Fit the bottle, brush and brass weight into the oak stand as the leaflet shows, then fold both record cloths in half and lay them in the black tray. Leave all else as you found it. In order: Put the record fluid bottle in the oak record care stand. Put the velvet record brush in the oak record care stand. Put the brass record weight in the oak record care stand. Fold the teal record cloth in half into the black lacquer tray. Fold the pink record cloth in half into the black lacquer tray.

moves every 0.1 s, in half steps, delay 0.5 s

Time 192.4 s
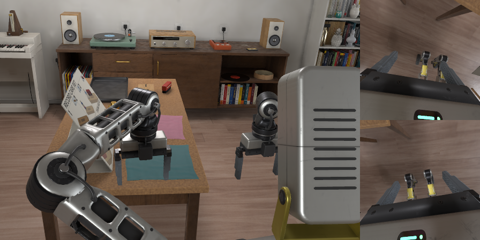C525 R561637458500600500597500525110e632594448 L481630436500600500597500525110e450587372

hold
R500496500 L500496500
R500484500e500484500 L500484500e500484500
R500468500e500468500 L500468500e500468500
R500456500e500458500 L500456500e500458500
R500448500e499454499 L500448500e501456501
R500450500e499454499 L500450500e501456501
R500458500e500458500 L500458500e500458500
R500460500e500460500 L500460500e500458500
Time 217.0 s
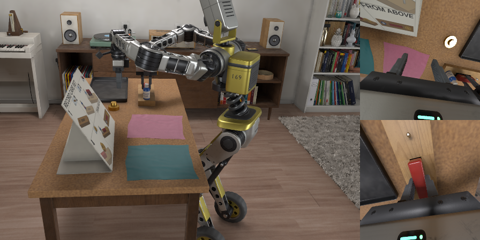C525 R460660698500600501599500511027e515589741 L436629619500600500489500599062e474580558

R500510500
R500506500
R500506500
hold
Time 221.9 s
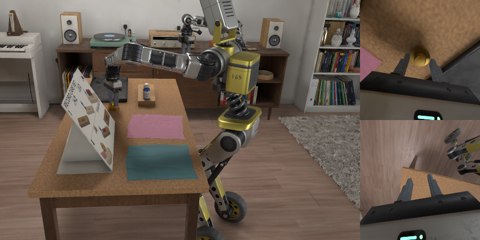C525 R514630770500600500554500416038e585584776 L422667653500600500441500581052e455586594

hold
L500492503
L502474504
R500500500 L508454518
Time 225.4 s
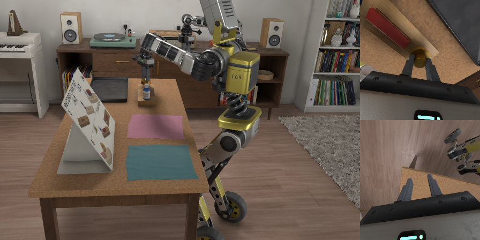C525 R514630770500600500554500416038e585584776 L457655721500600500441500580030e471587651

L500508500
L500506500e503498503
L500504500
hold
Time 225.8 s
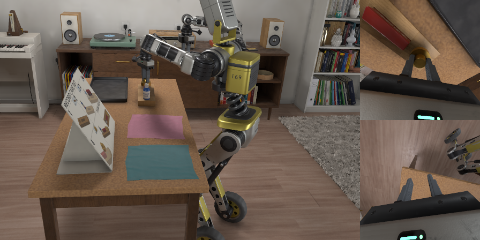C525 R514630770500600500554500416038e585584776 L457657721500600500441500580030e470588651

hold
L500498500
hold
hold
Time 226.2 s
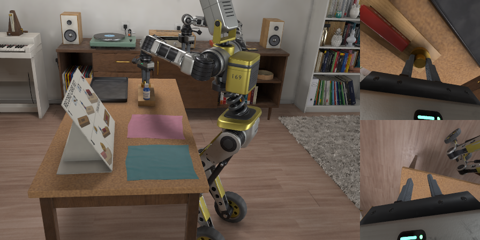C525 R514630770501600500554500416038e585584776 L457659721500600500441500580030e471589652

hold
L500498500500500500517
L500500500
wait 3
R495502493 L500492500
R487506482 L500480497
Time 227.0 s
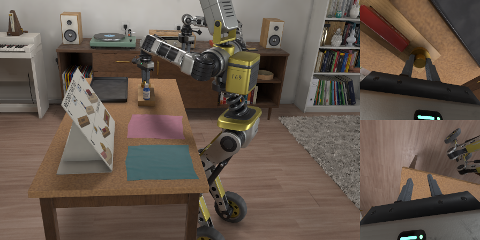C525 R514630770500600500554500416038e585584776 L457659721500600500441500580038e471589652

R475510466 L491466486
R464514450 L476456470
R458516442 L463464455
R458518442 L458486445500502500490
R464516450 L461502448
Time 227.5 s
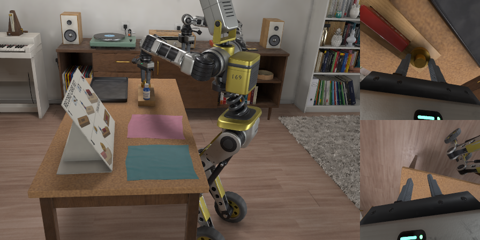C525 R514630770500600500554500416038e585584776 L457659721500600500441500580047e471589652

R474512463 L470504462
R485506478e483490495 L482502478
hold
hold
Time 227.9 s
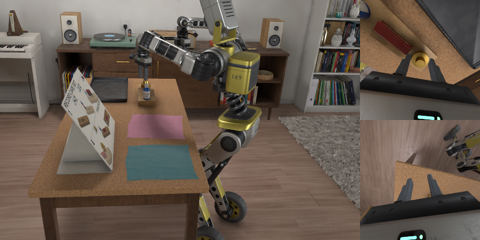C525 R507633760501600500555500416038e577582776 L452651715500600500441500580047e467583646

hold
hold
B500500505
B500500513
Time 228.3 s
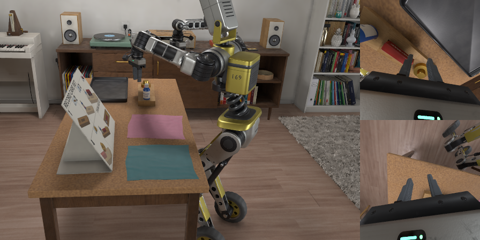C525 R501635752501600500554500416038e569580775 L446651707500600500441500581037e463583638

B500500523
R499500499 L500500497 B500500532
B500500540
R499500499 B500500548
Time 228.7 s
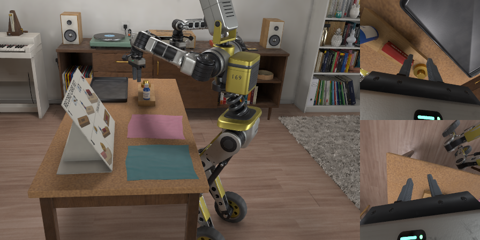C525 R501635752500600500555500416038e569579775 L446651707500600500441500581037e463583638

R499500499 L499500499 B500500555
B500500562
R499500499 B500500567
B500500572
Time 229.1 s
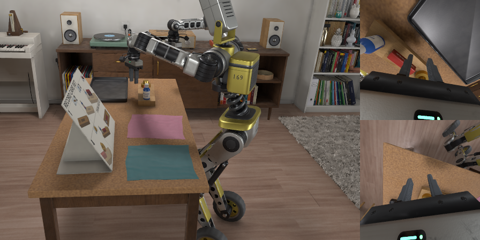C525 R493635747500600500561500421038e561579775 L442651697500600500435500576037e464583632

B500500577
B500500580
R500500500500498500500 L501500499 B500500582
B500500583
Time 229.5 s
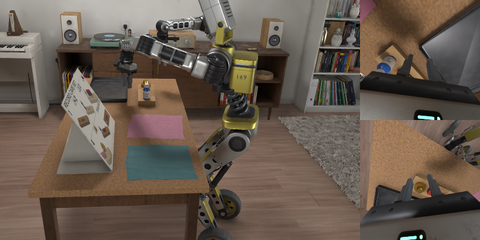C525 R477635733501600500573500432038e541579772 L435651675500600500423500564037e468583615

B500500583
B500500582
B500500580
B500500577
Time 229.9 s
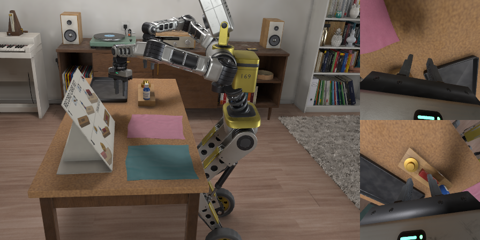C525 R460635711501600500587500451038e513579764 L432651645500600500411500545037e478583595

B500500573
B500500568
B500500562
B500500556
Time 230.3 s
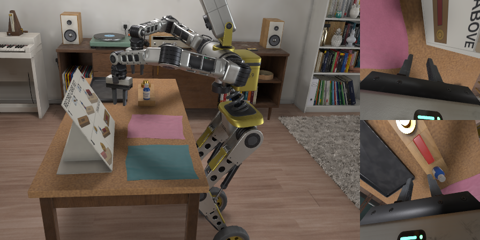C525 R448635683501600501597500474038e487579748 L438651613500600500402500521037e494583575

L499500501 B500500549
B500500541
R500500503 B500500533
B500500524
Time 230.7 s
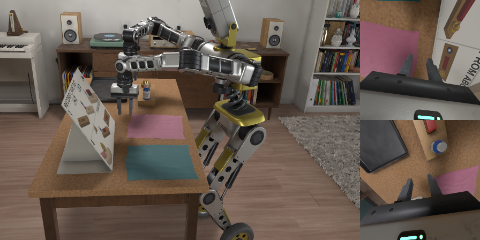C525 R443635658500600501600500496038e467579729 L448651587500600500400500500037e512582561

L499500501 B500500515
R499500501500502500500
hold
hold
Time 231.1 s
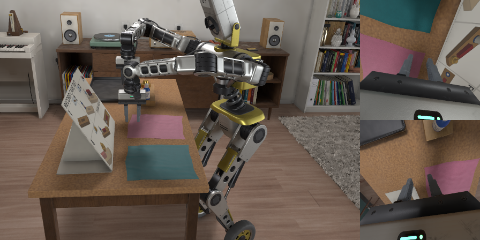C525 R443635641500600501600500509038e456579713 L458651571500600500401500486037e525583555

hold
hold
R509506484 L509502481
R520510464 L520504461
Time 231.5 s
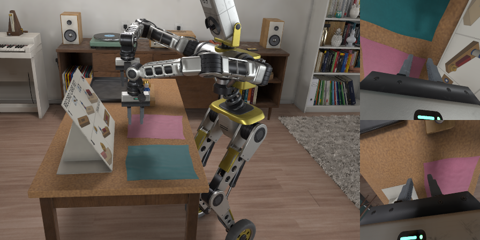C525 R444635637500600501599500512038e453579708 L460651568500600500402500483037e530583553

R532516439 L531506434500502500500
R539522422 L538508418
R545526413 L544510408500502500500
R547526410e495492408 L546512406500502500500
R547526410e502492407 L544510405500504500500
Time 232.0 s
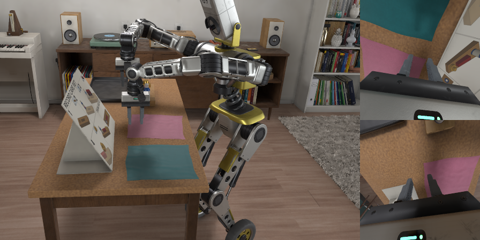C525 R444636636500600501599500512038e453579707 L461652567500600500401500483037e530583552

R547524410 L544510405
R546526412 L546510403500502500500
R547526410 L546510403500502500500
R547526410497502500500 L546510406
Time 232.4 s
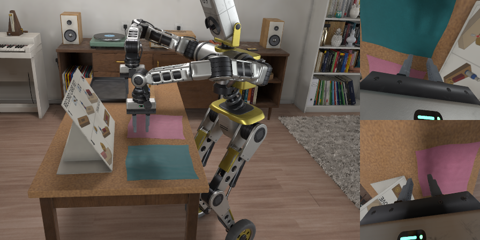C525 R452640621500600501599500512038e450578692 L469653550500600500401500484037e539583543

R547524410 L546512406499502499500e529508483
R546524412 L543520412499504499500
R546526412 L535528424
R546526412 L523538451
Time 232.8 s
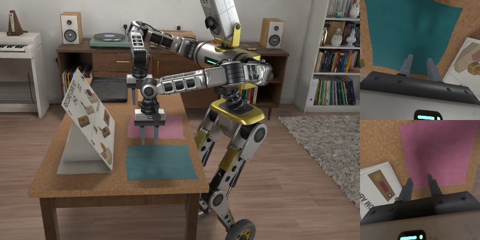C525 R462646601500600501599500512038e451578671 L478655530499600500401499486037e549585535

R546526412 L509538478500500500500
R542534419 L503526494
R534544431
R521546457
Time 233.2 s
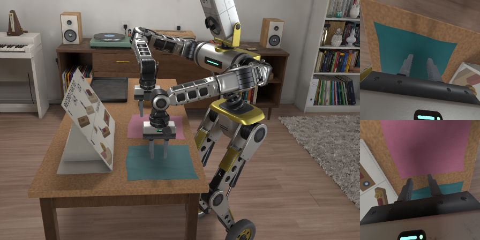C525 R472651582500600501599500511038e458582651 L488658510500600500401500488037e556588530

R509542481
R498526496
hold
hold
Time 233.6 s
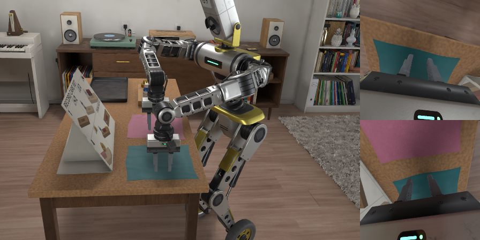C525 R482657564500600501599500511038e469589633 L491666503500600500401500489037e556593529

hold
hold
R497518500 L497520500
R494536500 L494538500
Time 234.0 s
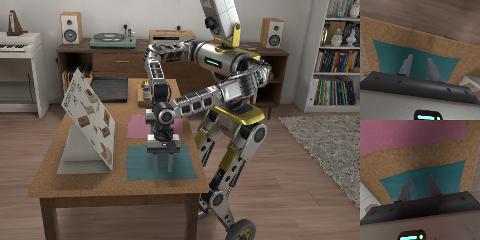C525 R485666558500600500599500511038e475595628 L491666503500600500401500489037e556593529

R496540499 L494540500
R497528500 L497528500
R500514500 L500514500
R500506500500500500497
hold
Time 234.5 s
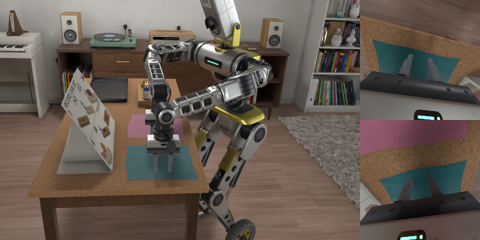C525 R485667558500600500599500511038e474596628 L491667503500600500401500489037e556594529

hold
hold
hold
R499506501500500500492 L501506501501500499491
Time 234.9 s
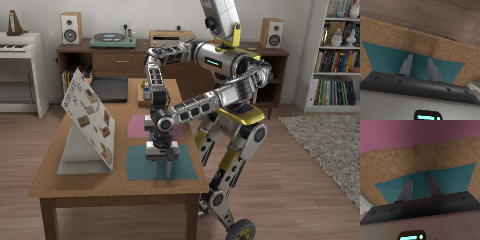C525 R484672558500600500599500511038e475599627 L490672503500600500401500488037e554597530

R499506501500500500490 L501506501501500499490
R499506501500500500493 L500506500501500499493
R499506501500500500490 L500506500500500500490
L501506501500500500493
R497506500501500501492 L503506500501500499491
hold
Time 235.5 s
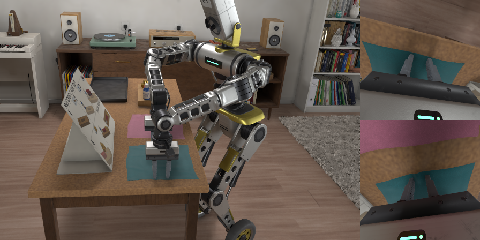C525 R484672558500600500599500512028e475599627 L491672503500600500401500488028e554597530

R500506500500500500495 L503508500501500499495
hold
R499506501
hold
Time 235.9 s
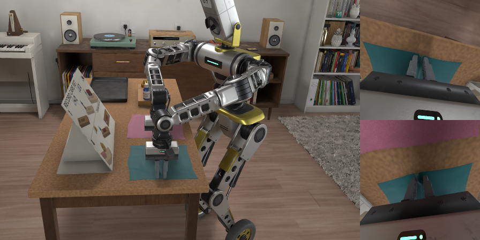C525 R484672558500600499599500512017e475599627 L490672503500600500401500488015e554597530

hold
hold
R500490500 L503492500
R500472500 L503472500
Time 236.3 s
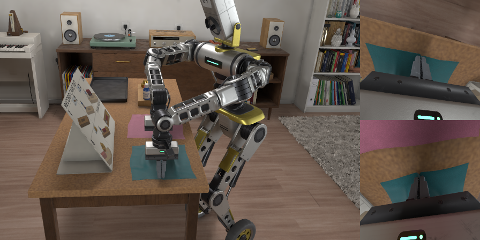C525 R484672558500600499599500512002e475599627 L490672503500600500401500488003e554598530

R499446501 L501446499
R499428501 L500428500
R493420505500498503500e498450509 L496418504499498501500
R488418510499496504500e494442516 L493414510497496503500
R478418518497494506500 L489414520496494507500
R467422527495492509500 L484416529495492512500
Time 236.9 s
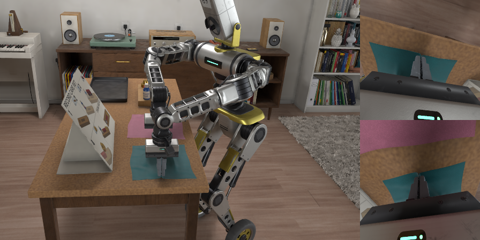C525 R484669558500600500599500512002e474598627 L490669503500600501401501488003e555596530

R452432537493488513500 L476422541492488514500e519448506
R441440546492486517500 L469428551491486516500
R431450554489482520500 L464438562489482520500
R425458558490480523500 L462448568488480525500
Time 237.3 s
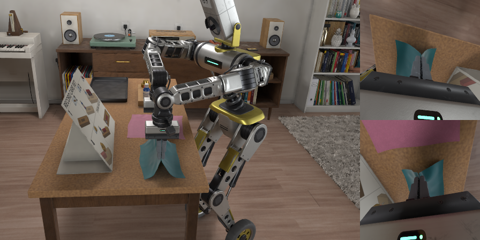C525 R482651559498600498599503514002e473587630 L489651505499600499401498487003e557588530

R420464560488480525500 L462454574488480525500
R420466560488480525500 L461458575487480523500
R420466560488480525500 L459460577487480523500
R422466558490480523500 L461462575488480525500e484456532
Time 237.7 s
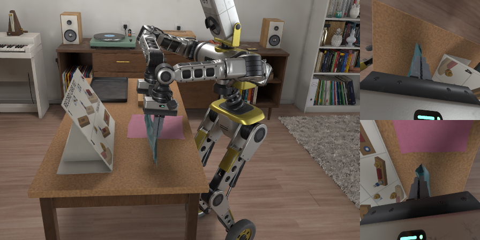C525 R472637568487599492596514522002e467577641 L484635514488599492403487478003e561577531

R430468550489482520500 L466466566490482523500
R439472542491484519500 L471472558491484519500
R455480532492488514500 L479480543493488513500
R470484521496492510500 L484486529495492509500
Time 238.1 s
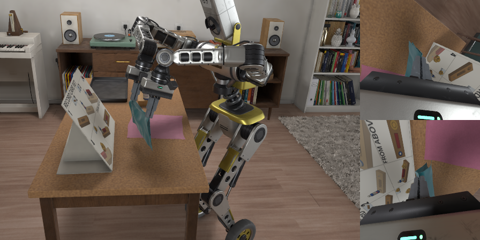C525 R455629580472594480588533534002e458570660 L476625530473594480412467467003e563569534

R485492511 L492494514497494506500
R494498503499500501500
R500500500
R500500500500500500500
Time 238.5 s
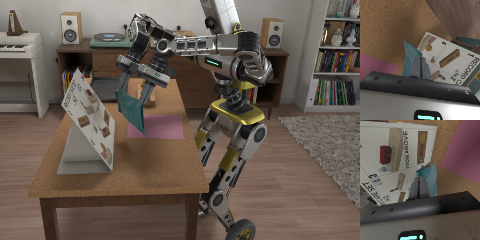C525 R441623590462587468577548542002e454569678 L469618544462587469423452459003e559561541

R500500500
hold
hold
hold
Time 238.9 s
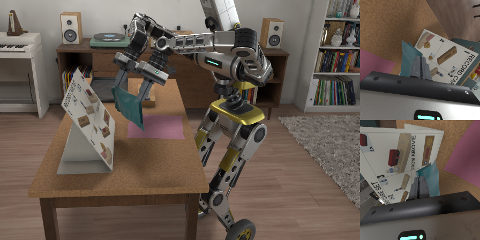C525 R438621593460585466574552543002e453570683 L467617547460585466426448457003e557559543

hold
B500500498
B500500492
B500500481
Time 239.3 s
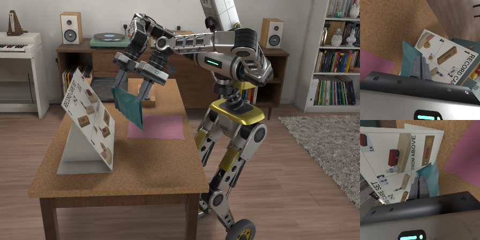C525 R438621593460585466574551543002e453570683 L467617547460585466426448457003e557559543

B500500469
L497498503 B500500458
R500500503 B500500448
R500500503 B500500439
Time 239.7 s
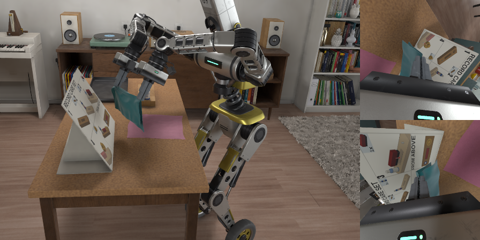C525 R437621593460585466574551543002e453570683 L467617547460585466425449458003e557559543

L499500501500502500500 B500500431
R499500501 B500500426
B500500423
B500500422
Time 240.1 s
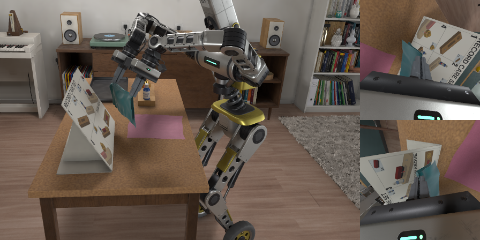C525 R433621606457585470578551535002e457570692 L457617558457585470422449465003e548559544

L501500501 B500500422
B500500424
B500500429
B500500435
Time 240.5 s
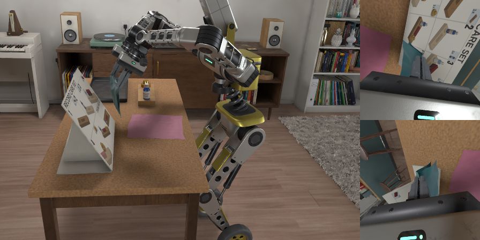C525 R426621635452585480584551518002e467570713 L440617582452585480416449483003e527559550

B500500443
L500500497 B500500452
B500500463
B500500474
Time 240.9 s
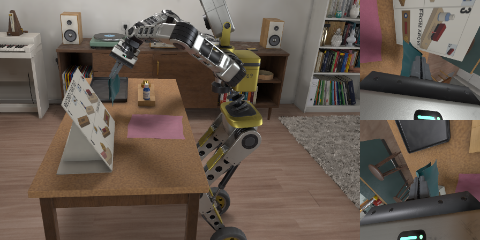C525 R427621667449585491586551498002e485570734 L428617612449585492414449503003e505559561

R500500497 L500500497 B500500486
hold
L500500497
hold
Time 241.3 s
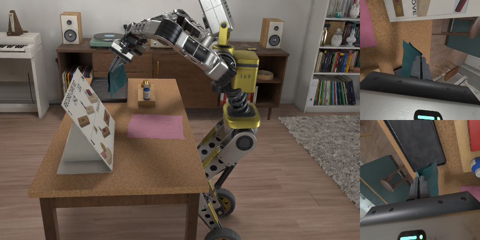C525 R432621688448585500584551484002e501570746 L424617635448585500416449516003e491559573

hold
hold
hold
R486504512500498503500 L492504512500498503500
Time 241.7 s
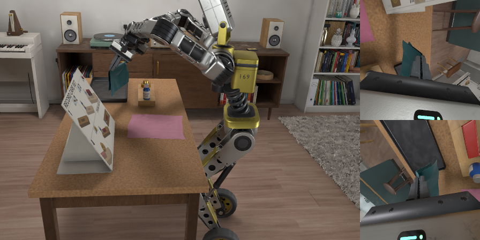C525 R433621693448585502584552481002e506570749 L424617639448585502416449520003e487559576

R471508525502496507500 L483510525502496507500
R455514543503492511500 L472518539502492510500
R443516553503488514500 L464520548503490514500
R430520564504488517500 L456524560504488517500
R421522571505486518500 L450528569505486518500
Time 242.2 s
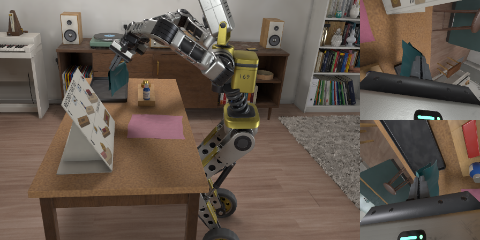C525 R433621693448585502584552482002e506570749 L423617639448585502417448519003e487559576

R418522574505486518500 L451530571505484521500
R418522574505486521500e498534511 L449530573505484521500
R418520574505484521500e495532506 L449530573505486521500
R419520573505484521500 L449530573505486521500
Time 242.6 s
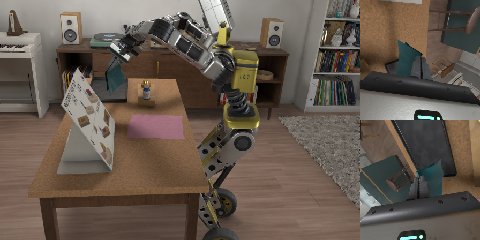C525 R422624702441580499580559488002e506574753 L417620648441581500420441513003e484561585

R422522567504486520500 L449532570505486521500e497580589
R429526559505488518500 L454538561505488518500e499594581
R449540535503492511500 L465552535503492511500e502584557
R474556511 L481560512e498566526
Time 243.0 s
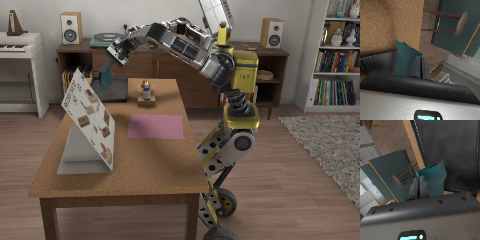C525 R405629718430572495572570499002e506582756 L406627664431572495428431502002e480568603

R499560501501500496500 L500562500501500496500e493550499
R517558502502500489500 L516560501502500489500
R533552503501500484500 L533552503501500484500
R543548504502500480500 L543546504502500480500
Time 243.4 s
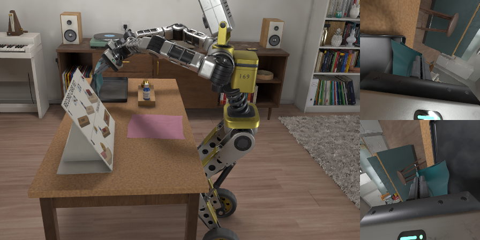C525 R389635732423563490562578508002e502591755 L396635677423563491438422493002e479584623

R547542505503500479500 L545542504503500479500
R546542507503500479500 L547542505503500479500
R546544507502500480500 L547544505502498477500
R547544505503500479500 L547544505502498477500
